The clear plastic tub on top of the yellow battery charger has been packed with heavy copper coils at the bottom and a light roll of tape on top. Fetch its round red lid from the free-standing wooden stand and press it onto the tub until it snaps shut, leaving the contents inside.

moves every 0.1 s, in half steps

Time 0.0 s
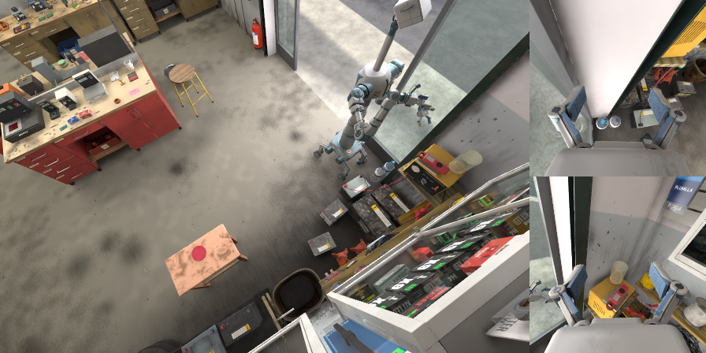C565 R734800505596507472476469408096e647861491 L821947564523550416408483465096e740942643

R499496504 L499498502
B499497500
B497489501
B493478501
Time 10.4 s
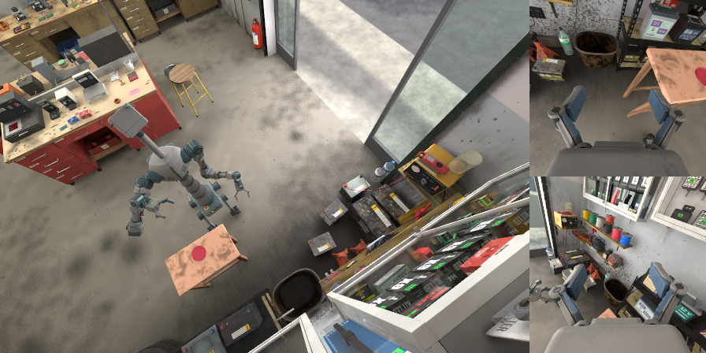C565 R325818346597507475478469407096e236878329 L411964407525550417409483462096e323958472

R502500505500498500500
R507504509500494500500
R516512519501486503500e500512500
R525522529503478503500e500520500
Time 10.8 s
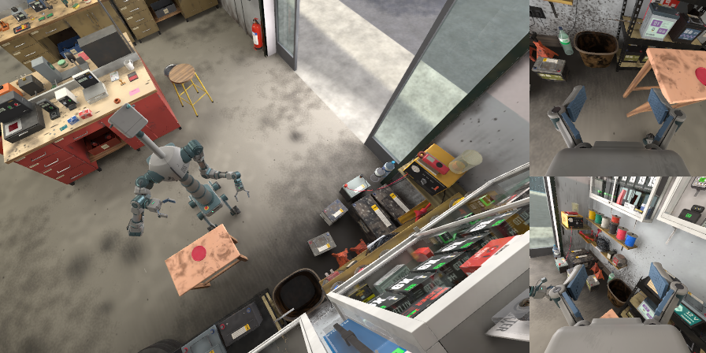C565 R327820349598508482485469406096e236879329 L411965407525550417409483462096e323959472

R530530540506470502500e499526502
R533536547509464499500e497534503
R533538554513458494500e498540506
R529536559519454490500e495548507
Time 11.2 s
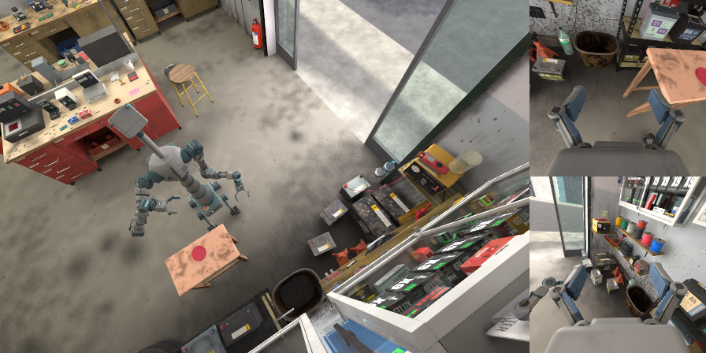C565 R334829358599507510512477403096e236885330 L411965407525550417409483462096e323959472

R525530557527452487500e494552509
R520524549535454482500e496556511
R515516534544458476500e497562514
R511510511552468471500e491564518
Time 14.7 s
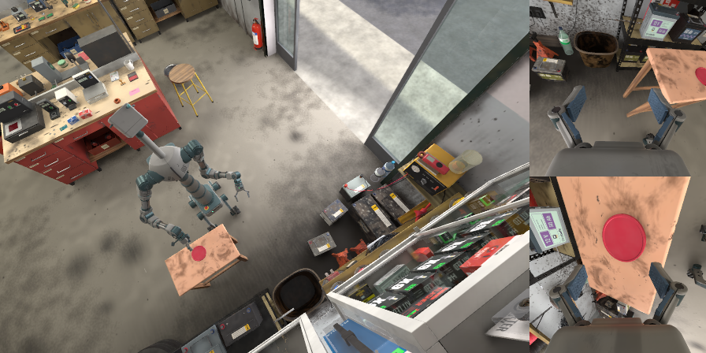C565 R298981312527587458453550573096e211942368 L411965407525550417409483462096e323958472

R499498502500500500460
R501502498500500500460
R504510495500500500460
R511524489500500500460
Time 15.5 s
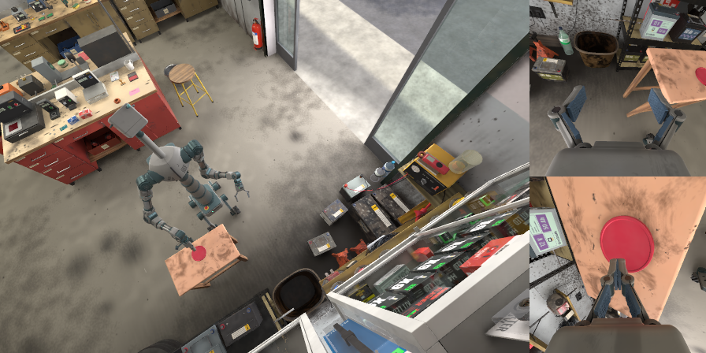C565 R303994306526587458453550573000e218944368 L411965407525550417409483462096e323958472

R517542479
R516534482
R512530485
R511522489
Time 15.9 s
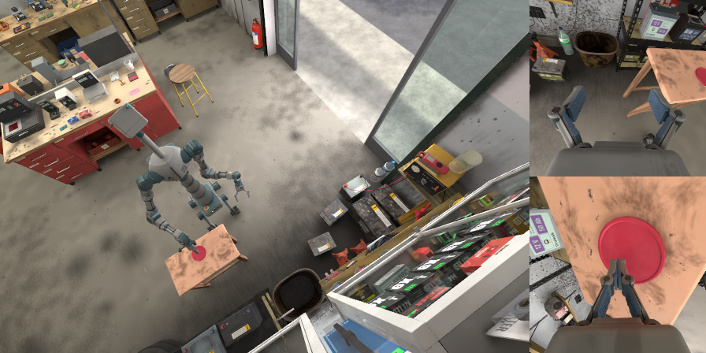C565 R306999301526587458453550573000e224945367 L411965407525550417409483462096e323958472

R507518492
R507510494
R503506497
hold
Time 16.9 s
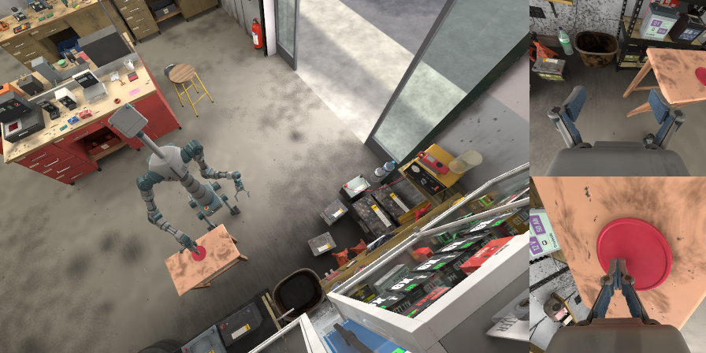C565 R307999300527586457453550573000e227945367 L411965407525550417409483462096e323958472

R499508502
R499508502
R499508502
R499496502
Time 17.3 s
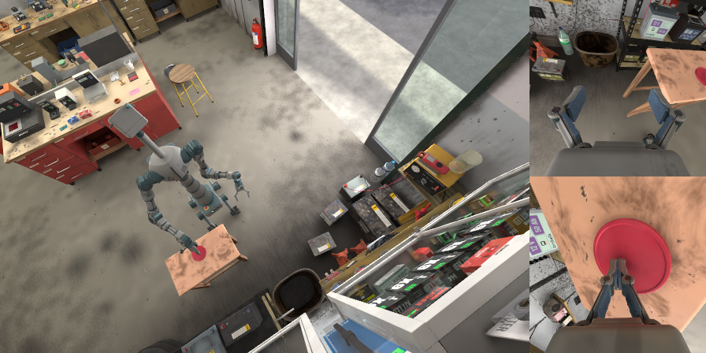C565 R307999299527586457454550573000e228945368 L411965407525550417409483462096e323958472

hold
hold
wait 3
R499500502
R499502504
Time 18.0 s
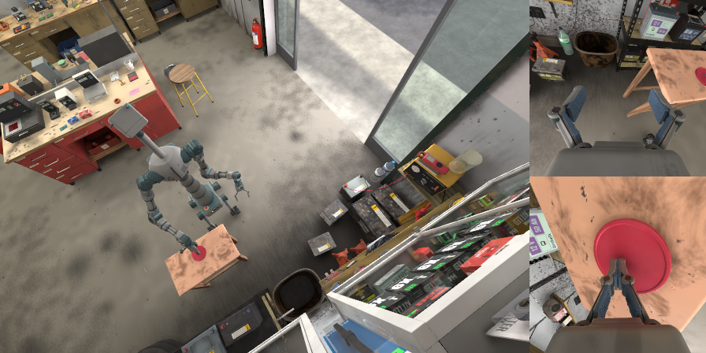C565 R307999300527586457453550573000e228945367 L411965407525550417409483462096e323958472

R493502512
R487502523
R479502532
R474502539
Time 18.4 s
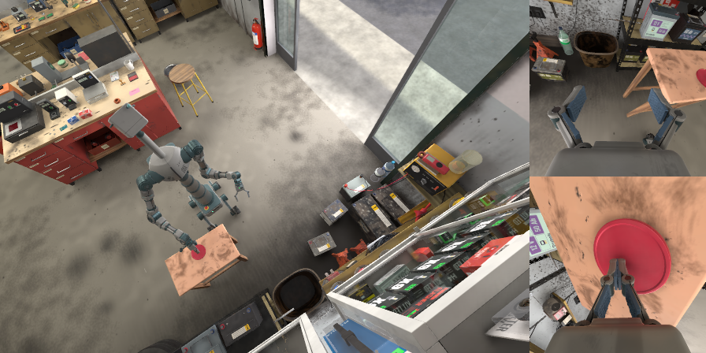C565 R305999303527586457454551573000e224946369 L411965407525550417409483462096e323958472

R472502543
R472502545
R472502543
R473502541
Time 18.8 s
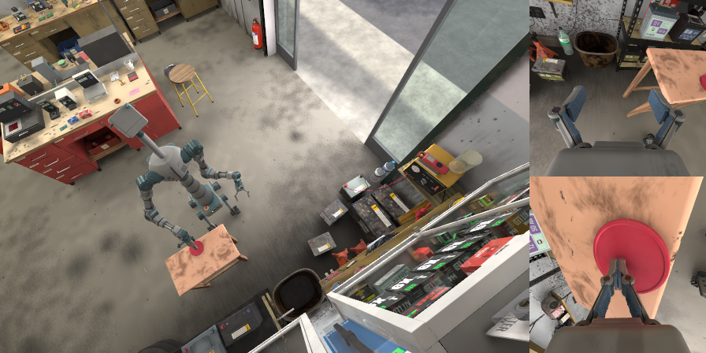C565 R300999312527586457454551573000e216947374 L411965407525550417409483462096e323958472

R477502536
R480502529
R489502517
hold
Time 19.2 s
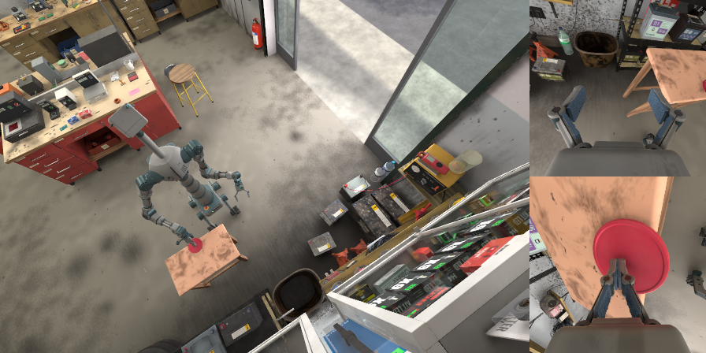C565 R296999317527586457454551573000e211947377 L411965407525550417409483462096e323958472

R499502504502500501500
hold
R499500504
R499496502
R499490504
R496482505496500499500
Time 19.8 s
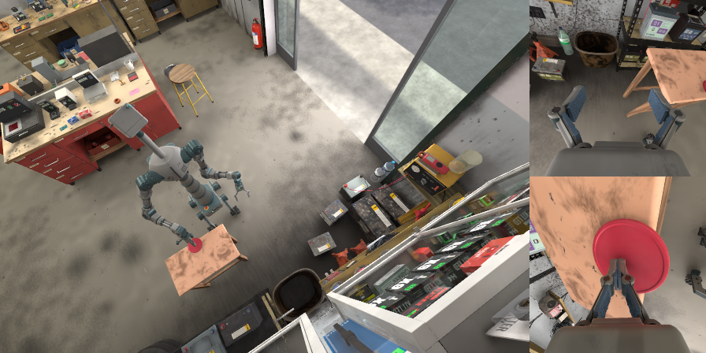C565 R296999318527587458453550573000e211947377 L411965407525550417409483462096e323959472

R494478510491500494500
R487482521483500489500
R481488531476500484510
R476492538471498482507
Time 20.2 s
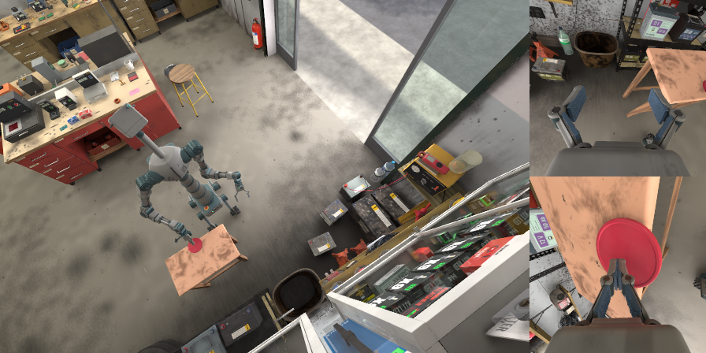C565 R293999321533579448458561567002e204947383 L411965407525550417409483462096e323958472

R476496540468498479506
R477498542466500478500e468516603
R476496544466500478506e482518617
R474496544466500478500e494516629
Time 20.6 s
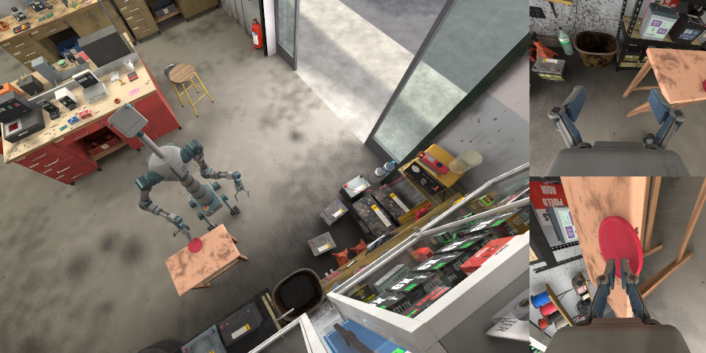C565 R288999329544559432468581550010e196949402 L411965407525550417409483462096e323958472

R475498542468500479500e517516642
R480500535472500483500
R487502527477500487500
R493502519479500487500
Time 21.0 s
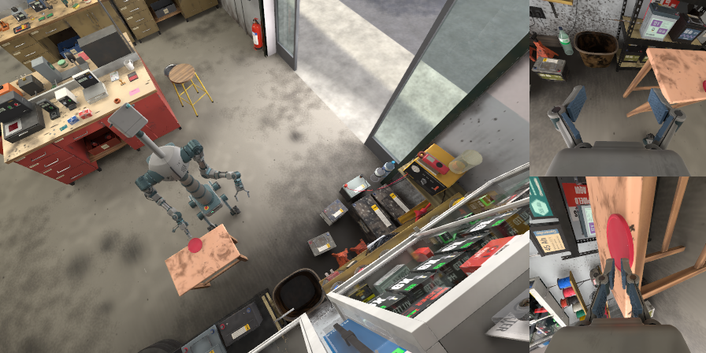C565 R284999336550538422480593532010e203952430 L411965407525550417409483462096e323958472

R492508516481500488506e668510635
R492520520481500488500e685500599
R497522518478500485512e648496543
R500522511477500482500e596502497
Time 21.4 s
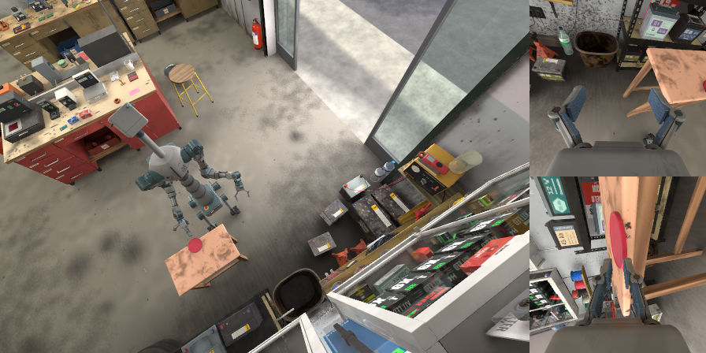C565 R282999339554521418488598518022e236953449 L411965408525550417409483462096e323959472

R499524504475500482507e554510467
R497520501476500484500e526512461
R496512500482502491500e511510468
R496506500491502494500e501506481
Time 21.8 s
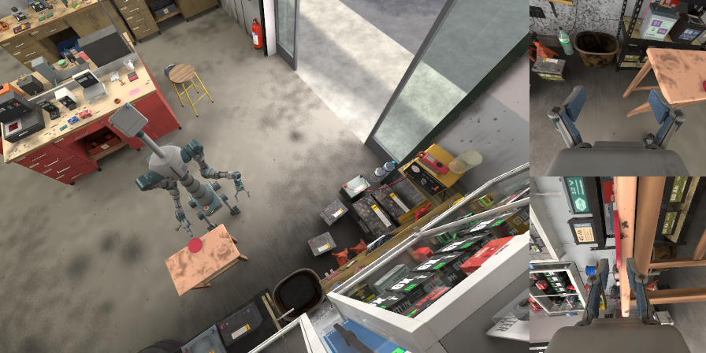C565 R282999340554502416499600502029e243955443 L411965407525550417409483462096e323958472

hold
hold
hold
hold
hold
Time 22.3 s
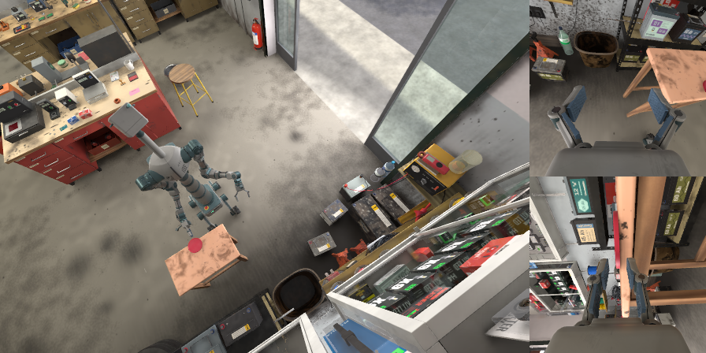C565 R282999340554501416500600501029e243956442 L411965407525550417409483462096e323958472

R498500499
hold
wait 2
R501496498
R503496493e492504493
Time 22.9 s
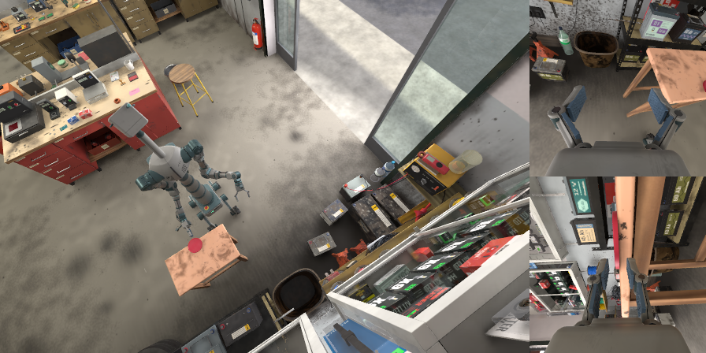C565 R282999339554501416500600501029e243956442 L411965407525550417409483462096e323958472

R506496485e490506487
R507496481497500501500e494506483
R508494480
R508494480
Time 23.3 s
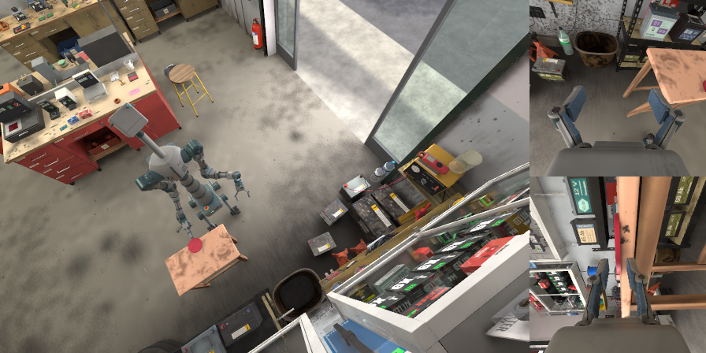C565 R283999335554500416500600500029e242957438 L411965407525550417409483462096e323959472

R506496485
R504496491
hold
hold
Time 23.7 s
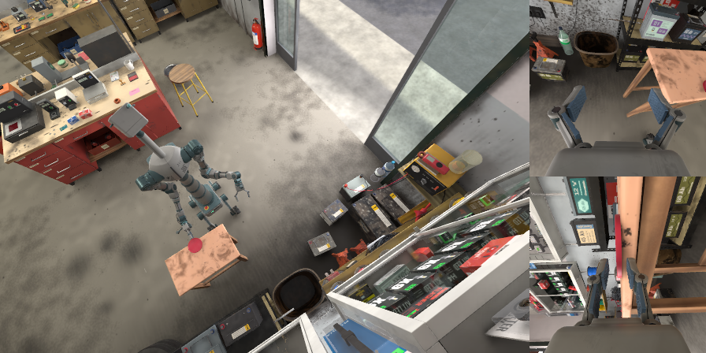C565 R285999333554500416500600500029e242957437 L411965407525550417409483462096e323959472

R497498501500500500479
hold
hold
hold
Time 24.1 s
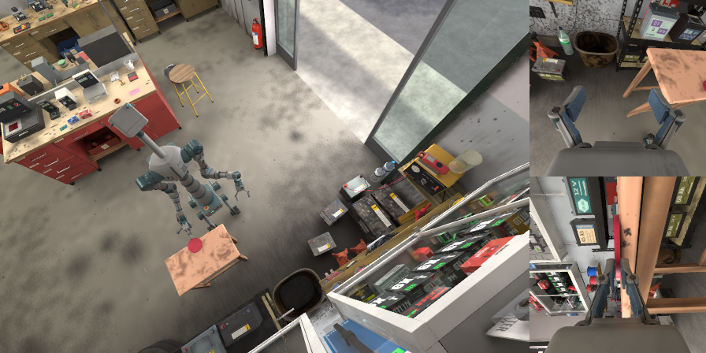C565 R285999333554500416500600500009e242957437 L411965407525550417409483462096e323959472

R500498500500500500497
hold
hold
hold
R497486501
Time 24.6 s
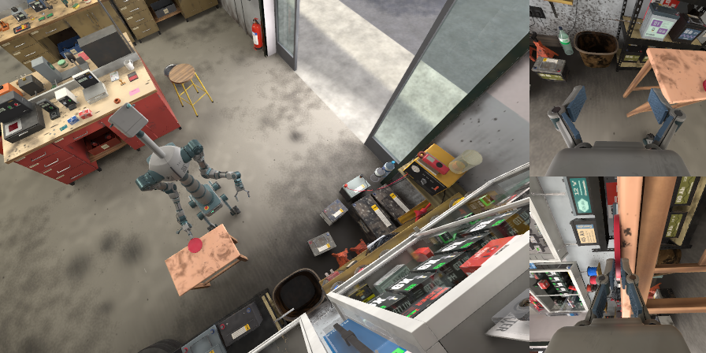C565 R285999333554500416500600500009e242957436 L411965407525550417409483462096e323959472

R497474501e483498515
R497454501e472494523
R494438498e469492529
R484424492498502499500
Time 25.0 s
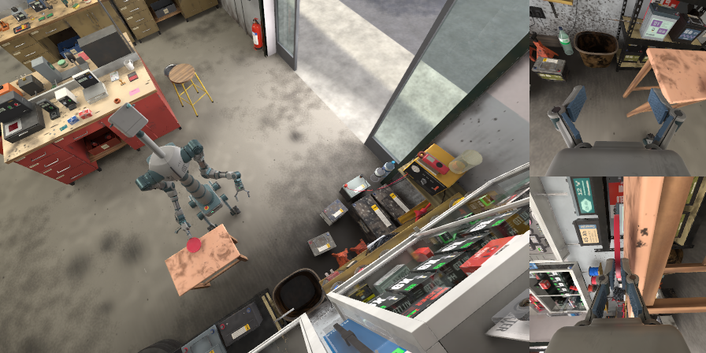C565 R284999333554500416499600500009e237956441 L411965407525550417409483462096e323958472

R472418485498506499500
R455414473498508499500
R442416466498510499500
R435416464498512499500
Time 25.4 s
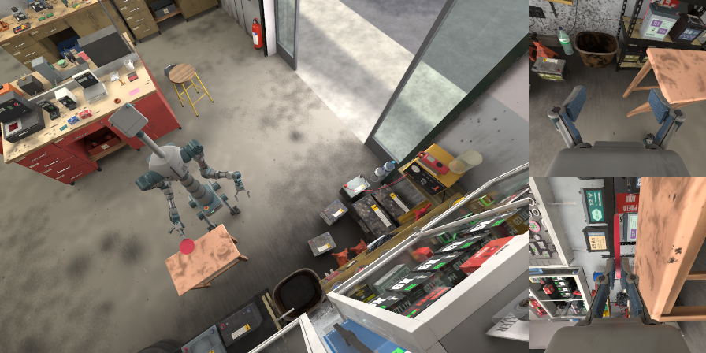C565 R276985328550500413499600500009e228954446 L411965407525550417409483462096e323958472

R431416462498514499500
R431416462498514499500
R431416462499512497500
R430416464499512497500
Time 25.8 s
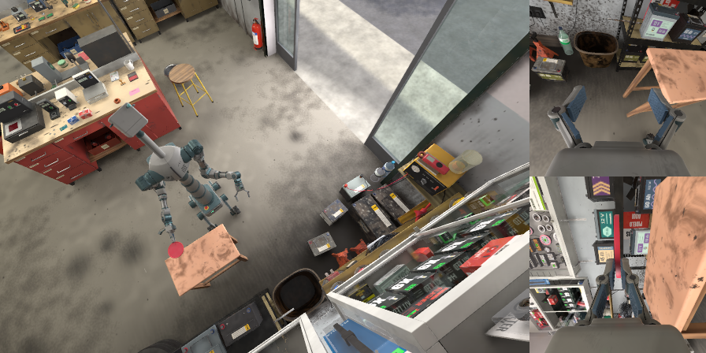C565 R261968320541500409500600500009e214952444 L411965407525550417409483462096e323958472

R430416464498512499500
R432416465498512499500
R432414465498512499500
R432412467498514499500
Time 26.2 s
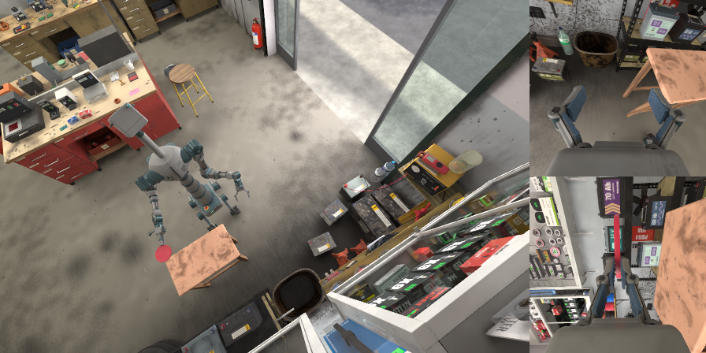C565 R247950312534499406500600499009e198948437 L411965407525550417409483462096e323958472

R431412468497514501500
R433412469497512501500
R434412470498512499500
R435410474498512499500
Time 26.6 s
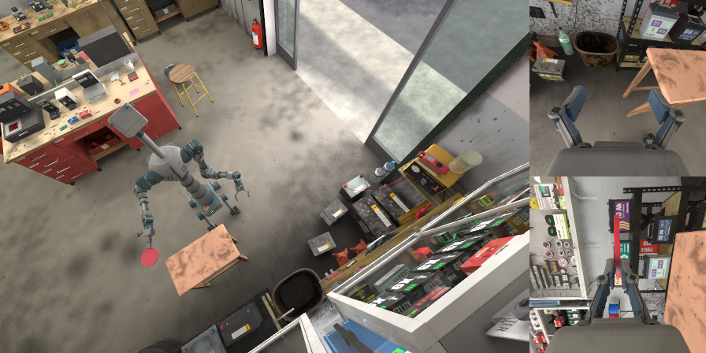C565 R233932305526499403500600499009e183941429 L411965407525550417409483462096e323958472

R434408476498512499500
R436406477498512499500
R437406480498512499500
R438404484498512499500
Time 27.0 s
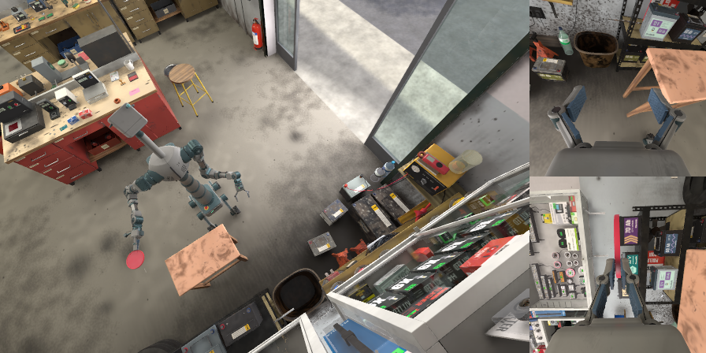C565 R219913300518498402500600498009e169929421 L411965407525550417409483462096e323958472

R439404487498512499500
R440402489498512499500
R442402490498512499500e469450481
R441400492497512501500e486474481
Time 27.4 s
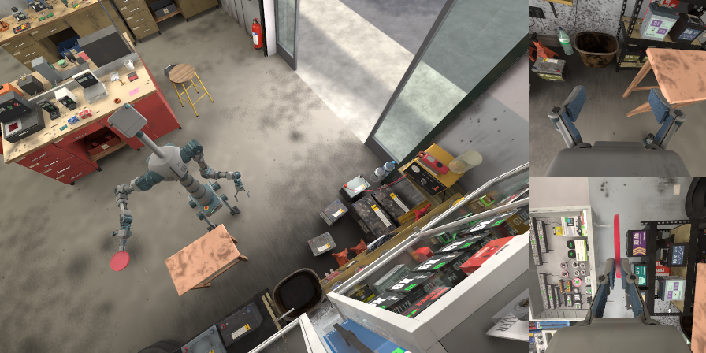C565 R206893297510498401500600498009e160915416 L411965407525550417409483462096e323958472

R441400496497512501500e497494480
R442400499498512499500e502504473
R444402501498512499500e507510462
R447408503498512499500e504502458
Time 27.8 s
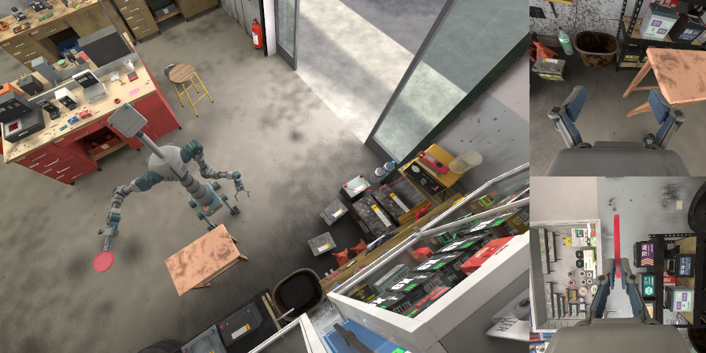C565 R194873295502498400500600498009e159914410 L411965407525550417409483462096e323958472

R454418503498512499500e496486466
R466438504498508499500
R477458504498506499500
R490478505
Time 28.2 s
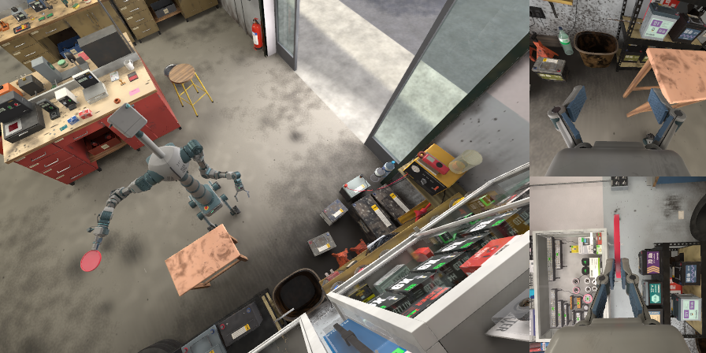C565 R186860295496498400500600498009e158910405 L411965407525550417409483462096e323958472

hold
hold
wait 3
R500496504
R502496507
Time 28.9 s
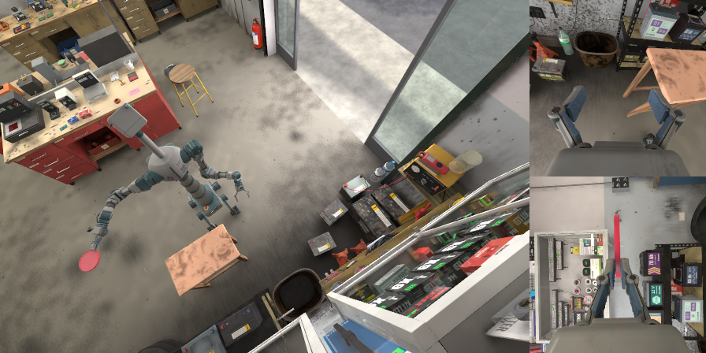C565 R185859296495497400500600497009e158910405 L411965407525550417409483462096e323958472

hold
hold
hold
B500501501
B502505503
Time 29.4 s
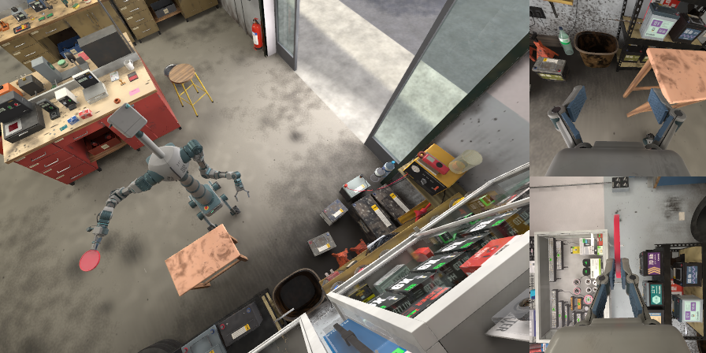C565 R186859296496497400500600497009e158910405 L411964408525550417409483462096e323958472

B504511506
B506517510
B508522513
B510528516
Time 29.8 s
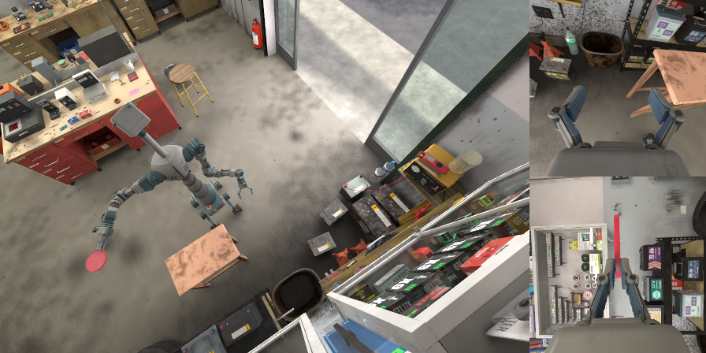C565 R198860295499497400500600497009e166910404 L420964414528550418410483459096e330958476

B512533519
B513538523
B515542526
B517546528
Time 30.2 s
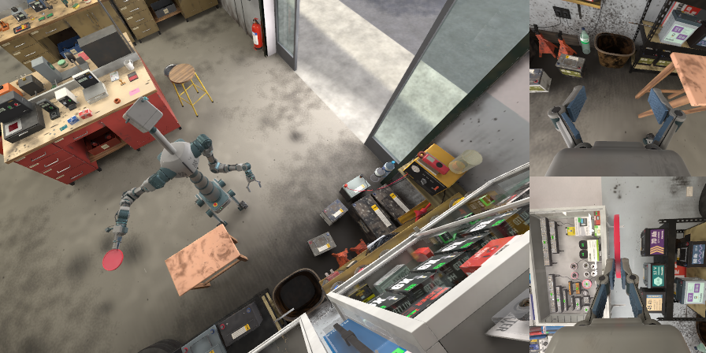C565 R227859297506497400500600497009e185910403 L440964431534550420413483453096e344958486

B518551530
R501496503 B519555533
B520558535
B521561537
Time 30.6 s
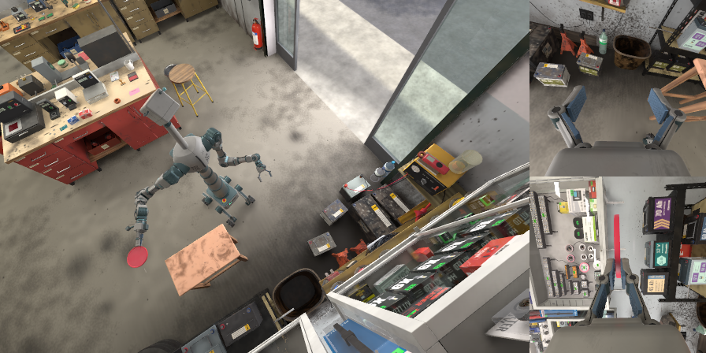C565 R267859302516497401501600497009e214910403 L465965457541550424418483445096e364958501

B521565538
B522567539
B523568541
B524570542
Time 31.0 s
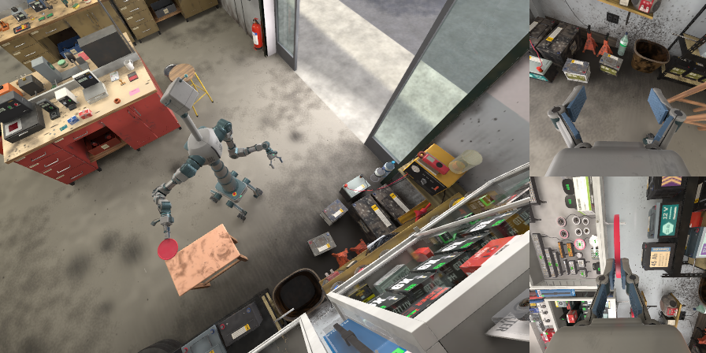C565 R314859313528497404501600497009e248910407 L492965491550550429426483435096e386958522

B524571542
B523571542
B523571542
B523570542
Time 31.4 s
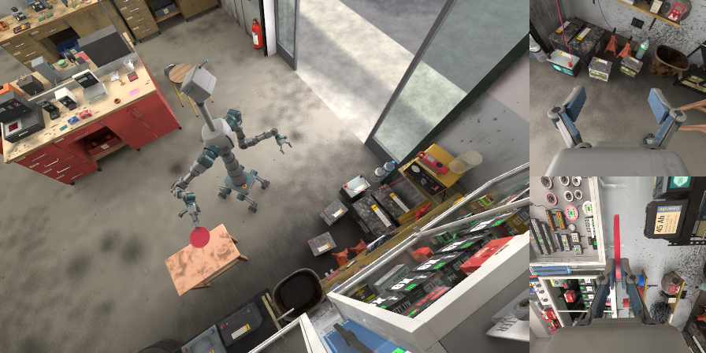C565 R361859331539497408501600497009e284910416 L516965530559550436434483426096e406958547

B523569541
B523568541
B523566539
B522563538
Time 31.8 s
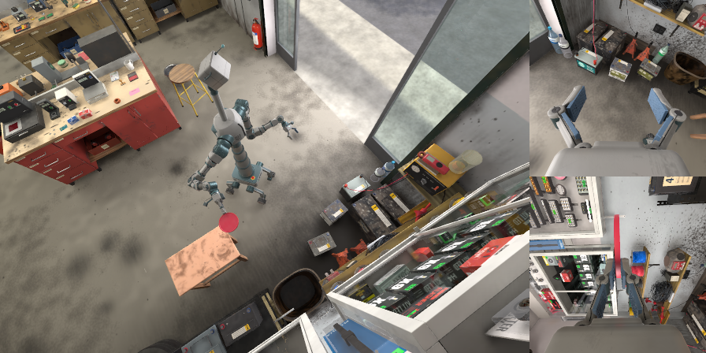C565 R404859354550497413502600497009e318910429 L533965569566550444444483419096e423958574

B520561536
B519558534
B518554532
B517550530
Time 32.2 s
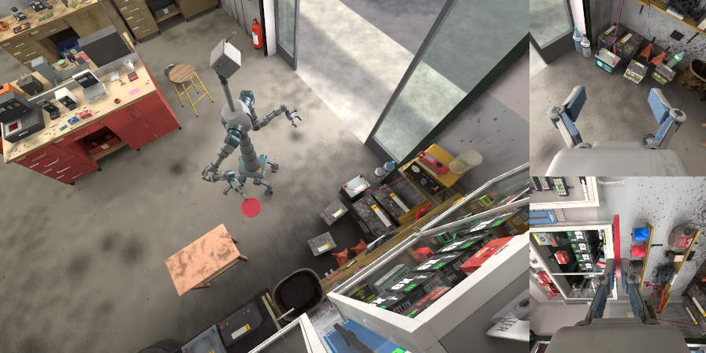C565 R437859377558497419502600498009e345910443 L544965604571550451452483414096e434958598

B516545528
B515541525
B513536522
B511531518
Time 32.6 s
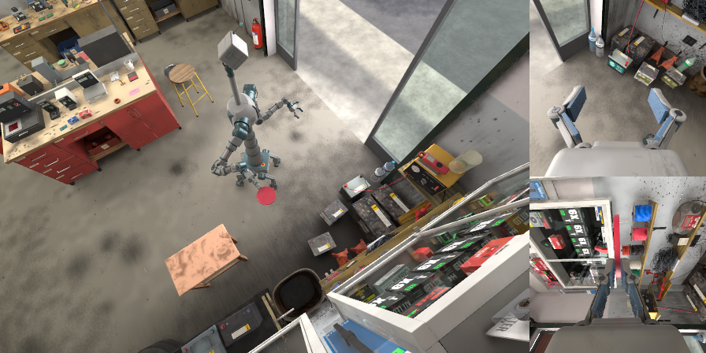C565 R460859395564497423502600498009e364910455 L550965630574550456458483411096e441958616

B509526515
B507521512
B506515509
B504509506
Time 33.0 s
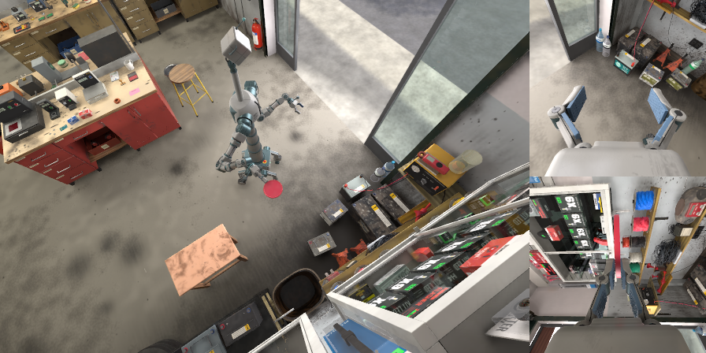C565 R470859405567497426502600498009e373910462 L552965642576550458461483409096e444958626

hold
hold
hold
hold
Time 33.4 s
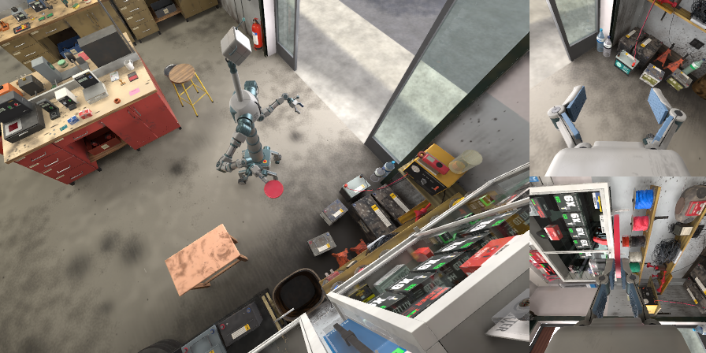C565 R470859404567497426502600498009e374910463 L552964641576550459462483409096e444958626

hold
hold
hold
hold
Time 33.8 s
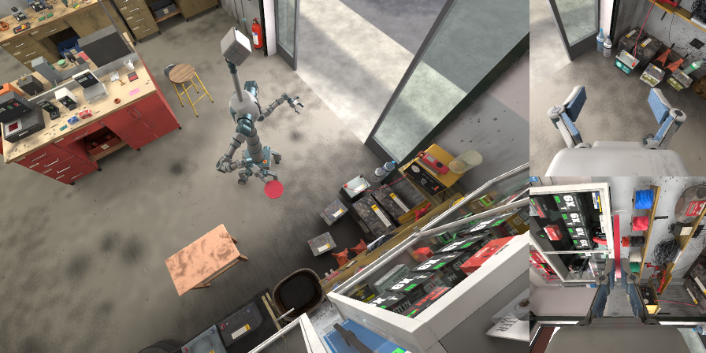C565 R470859404567497426502600498009e374910463 L552965642576550459462483409096e444958627

hold
hold
hold
B502500501
B507499502
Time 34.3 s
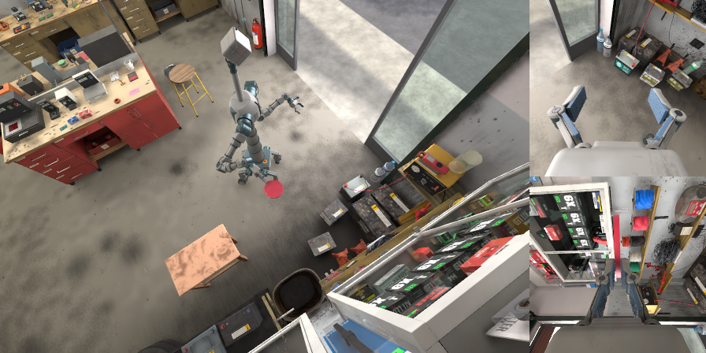C565 R470859404567497426502600498009e374910463 L552964642576550459462483409096e445958627

B512499503
B517498505
B522498506
B528498508
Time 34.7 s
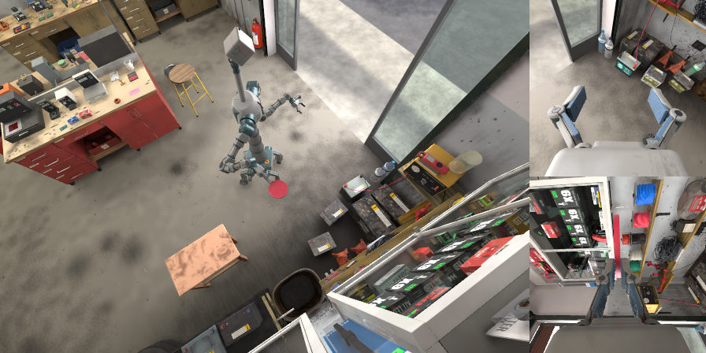C565 R479859404568497427502600498009e383910460 L558964642577550460463483409096e451958626

B532497509
B536497510
B541497511
B545496513
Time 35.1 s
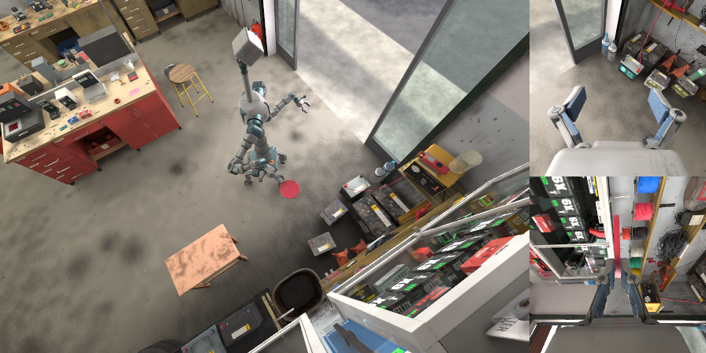C565 R500859402570497429502600498009e401910457 L571964643578550462466483408096e464958624

B549496514
B553496515
B556495516
B559495517
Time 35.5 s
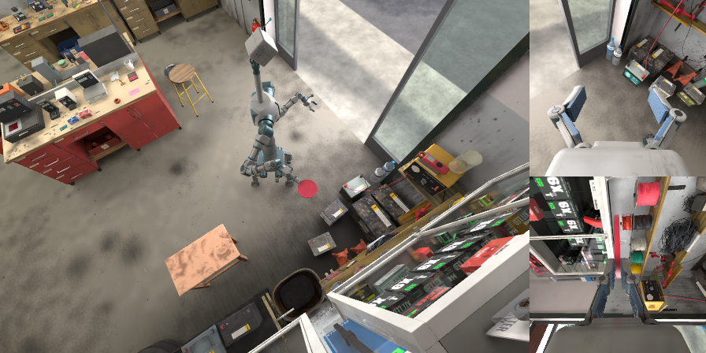C565 R530859402573497432502600498009e429910452 L591965646579550466470483406096e485958621

B563495518
B566495519
B568495520
B570495520
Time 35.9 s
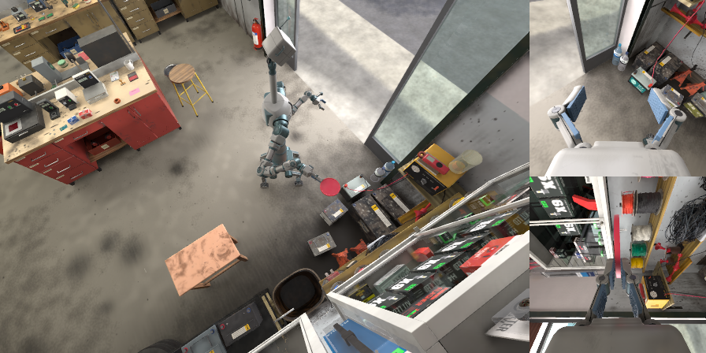C565 R568859403577497436502600498009e464910447 L614965650581550470475483405096e510958620

B572494520
B573494521
B574494521
B575495521
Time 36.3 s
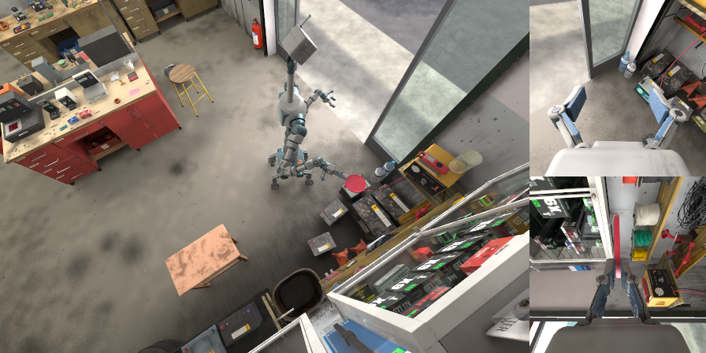C565 R609859407581497441502600499009e503910445 L641965657583550475481483403096e538958620

B576495522
B576494522
B575494521
B575494521
